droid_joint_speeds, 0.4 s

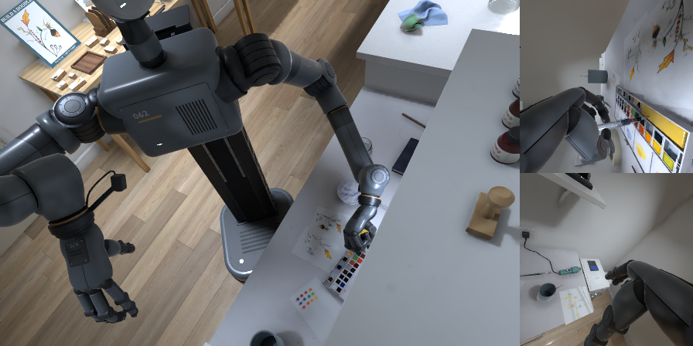R joints 76 69 -42 116 -107 94 -121, 494 -107 1258, 0 0 -100, 100 0 0, 96, tips 17 -13 122, 29 106 123, 6 107 125, -18 107 121. L joints -30 37 -2 86 -50 36 13, 409 385 809, 74 13 -66, -30 94 -15, 1, tips 17 -33 108, 25 -57 109, 6 -44 69, -13 -41 62. Torso joints 756. Base. Camera 710 230 1796, -56 -9 -82, 17 96 -22

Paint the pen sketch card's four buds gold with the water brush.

[0.00, 0.00, 0.00, 0.00, 0.00, 0.00, 0.00, 0.00, 0.000, 0.000, 0.000, 0.000, 0.000, 0.000, 0.000, 0.000, 0.000, 0.000, 0.000, 0.000, -0.02, -0.01, 0.06, -0.13, 0.07, 0.14, -0.11, 1.00, 0.000, 0.000, 0.000, 0.000, 0.000, 0.000, 0.000, 0.000, 0.000, 0.000, 0.000, 0.000, 0.000, 0.000, 0.000, 0.000]
